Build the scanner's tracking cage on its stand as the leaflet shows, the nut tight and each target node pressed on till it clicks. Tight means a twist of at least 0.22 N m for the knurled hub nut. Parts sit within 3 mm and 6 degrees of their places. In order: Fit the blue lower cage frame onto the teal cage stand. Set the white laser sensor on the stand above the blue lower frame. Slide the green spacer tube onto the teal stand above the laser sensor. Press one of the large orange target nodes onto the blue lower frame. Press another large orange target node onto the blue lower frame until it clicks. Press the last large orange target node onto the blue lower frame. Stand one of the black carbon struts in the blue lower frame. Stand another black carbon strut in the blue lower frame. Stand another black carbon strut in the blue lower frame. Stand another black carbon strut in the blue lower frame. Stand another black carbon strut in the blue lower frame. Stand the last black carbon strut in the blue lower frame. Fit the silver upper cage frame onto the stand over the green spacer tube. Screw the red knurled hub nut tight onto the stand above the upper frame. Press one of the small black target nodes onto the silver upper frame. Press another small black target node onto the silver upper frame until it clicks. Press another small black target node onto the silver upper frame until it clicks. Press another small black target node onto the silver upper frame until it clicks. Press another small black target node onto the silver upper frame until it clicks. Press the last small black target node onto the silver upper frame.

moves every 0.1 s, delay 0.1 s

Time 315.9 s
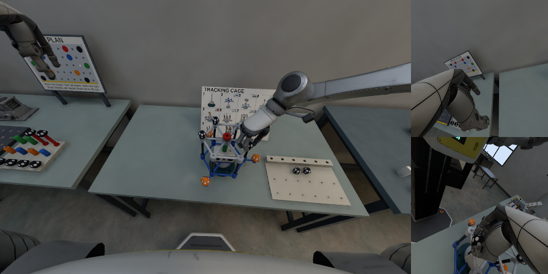C550 R538608331500600500409500460023t515530634i526567635m507572635r489546560e625521304 L401544347500600500546500411035t513484634i516413636m507453580r489457571e354515259

R451489490500487500500t500514496e460493532
R453491490500488501500t500514496e461497529
R457496491500489501500t500514496
R463500493500490501500t500514496
R472505494500492501500t500514496
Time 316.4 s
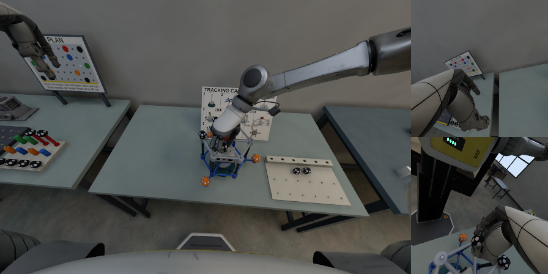C550 R514605327501600500419500441023t515530634i526567635m507572635r489546560e605519319 L401544347500600500546500411035t513484634i516413636m507453580r489457571e354515259

R484508495500496501500t500514496
R494507497500498501500t500513496
R500504498t499513496
R501502499t499514497
R501500499501500500500t499514497i499495499
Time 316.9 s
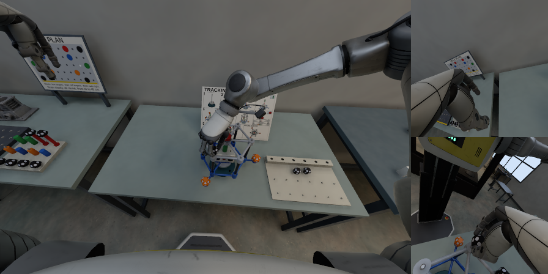C550 R510608326500600499422500438023t515530634i526567635m507572635r489546560e601522322 L401544347500600500546500411035t513484634i516413636m507453580r489457571e354515259

Rt499514497
Rt499514496
Rt499514496i499495498
Rt499514496
Rt499513496
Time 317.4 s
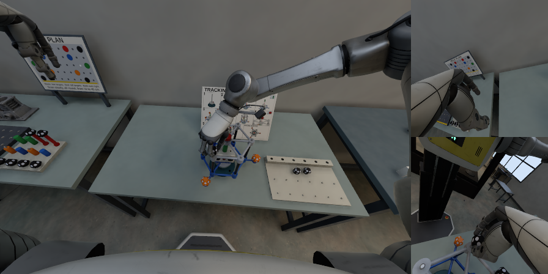C550 R510608326500600500422500438023t515530634i526568635m507572635r489546560e601521322 L401544347500600500546500411035t513484634i516413636m507453580r489457571e354515258

R502500498t499513496
Rt499513497
Rt499513497
Rt499514497
Rt499514497
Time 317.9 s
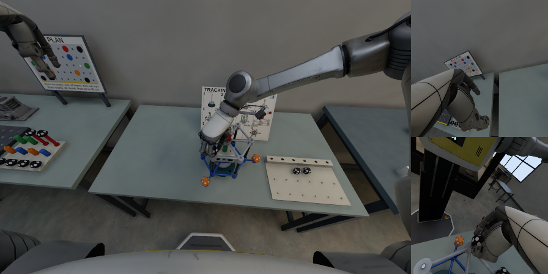C550 R510608326500600500422500438024t515530634i526567635m507572635r489546560e601521322 L401544347500600500546500411035t513484634i516413636m507453580r489457571e354515258

R502500499t499514497
R502502500500500501500t499514496
R503505500t499514496
R502508500500500501500t499514496
R502508499t499513496
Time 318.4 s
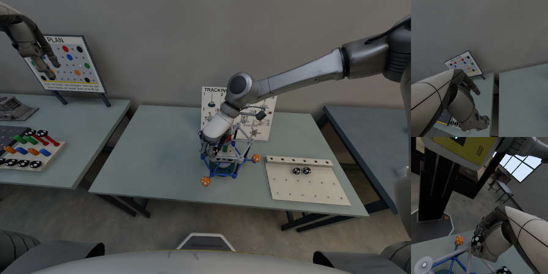C550 R510611326499600500422499437023t515530634i526568635m507572635r489546560e602523322 L401544347500600500546500411035t513484634i516413636m507453580r489457571e354515259

R501505499t499513496
R501502499t499513496
R501501499t498513497
Rt498513497
Rt498513497
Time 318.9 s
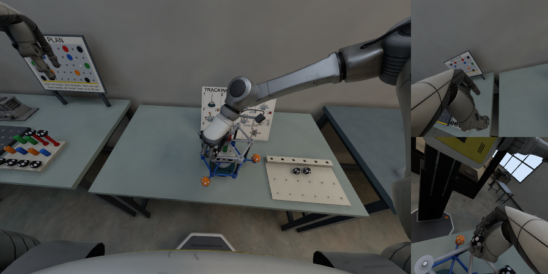C550 R510612326499600500422499437024t515530634i526568635m507572635r489546560e602525322 L401544347500600500546500411035t513484634i516413636m507453580r489457571e354515258

Rt498514496
R501500499t499518494i499493498m500490496
R501502499t501532488i498486495m499484493r500500501
R501505499t503542480i497480492m499478490
R501506499t503542480
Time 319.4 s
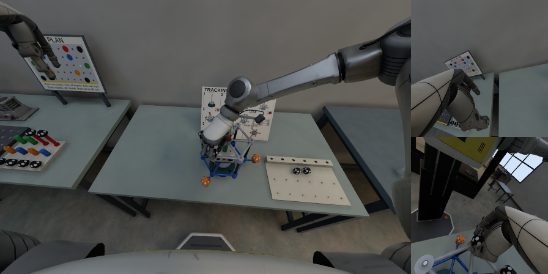C550 R510614326499600500422499437021t515532634i526566635m507572635r489546561e601525323 L401544347500600500546500411035t513484634i516413636m507453580r489457571e354515259

R501506498t503542480i496480493m499477490
R501508498t503542480r500500499
R501510499t503542480
R501510499t505543479i496480491m498478490
R502511499t505543479
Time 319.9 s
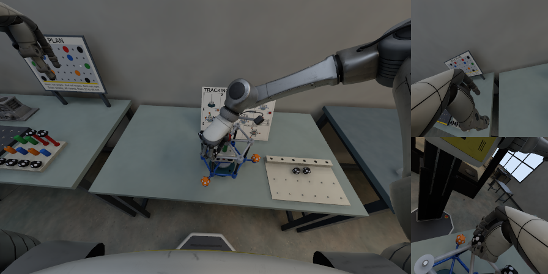C550 R510614327499600500422499438021t515532634i526566635m508571634r489546560e601526324 L401544347500600500546500411035t513484634i516413636m507453580r489457571e354515259

Rt505543479m498478491
Rt505543479i496480492
Rt505543479
Rt505543479
R501510499t504533487i497485495m500483494
R501507499t501512497i499495498m500494498
R501503499t500499500i501500500m499500500
R501501500i500501500m500501500
R501499500
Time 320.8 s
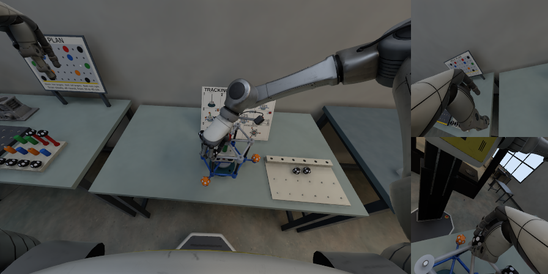C550 R510614326499600500422499437025t515529634i526567635m506573634r489546560e601526323 L401544347500600500546500411035t513484634i516413636m507453580r489457571e354515259

R501497499t500500499i499501500m500501500
R501497499t500498500i500502500m500502500
Rt499493500i500508500m500507500r500499503
Rt498491500i500513500m500510500r500498506
Rt499494500m500507500r500497507
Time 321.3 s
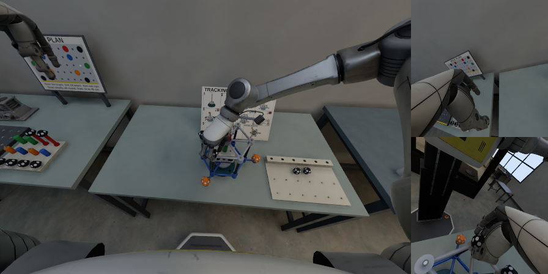C550 R510614326499600500422499437039t514523634i526576635m507580635r489545563e601525323 L401544347500600500546500411035t513484634i516413636m507453580r489457571e354515259

Ri500505500m500502500r500499506
R502498498t500502501i500498501m500499501r500499506
R502491498m500496501r500500504
R503483499i500497500m500496500r500500502
R508476498500498500500t501507499i500497499r500500499
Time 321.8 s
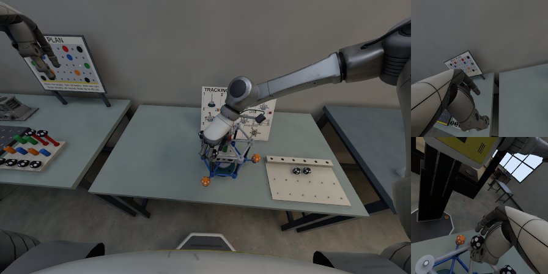C550 R511610326499600500422499438040t514523634i526578636m506580635r489543572e602523322 L401544347500600500546500411035t513484634i516413636m507453580r489457571e354515258

R516474497500497500500t500501500i500499500r499500500
R528482495500495500500i500501500r499500500
R539493494500493500500r500500501
R547506493499492500500
R550515493499491500500
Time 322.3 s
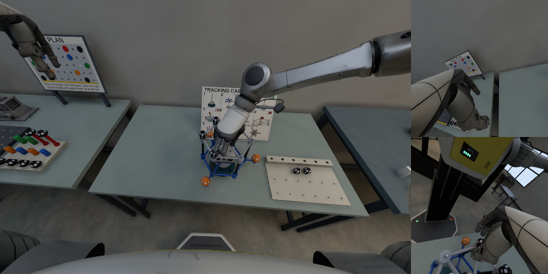C550 R526604324498600500428499430038t514524634i526578635m506579635r489543572e614520314 L401544347500600500546500411035t513484634i516413636m507453580r489457571e354515259

R550522493499491499500e526512484
R549526494500491499500e522510485
R549527495500491499500
R549528497500491499500
R549528499500491499500
